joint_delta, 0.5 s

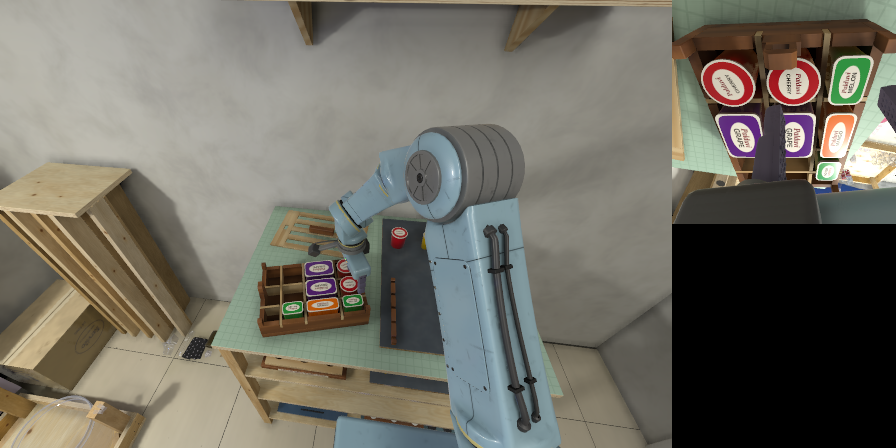R joints -20 36 10 107 -26 43 93, 504 220 139, 4 -4 -100, -90 -43 -2, 64. Torso joints 547. Camera 22 196 740, 73 10 -68, 13 -99 0

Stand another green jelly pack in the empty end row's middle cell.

R624549510420441509279500
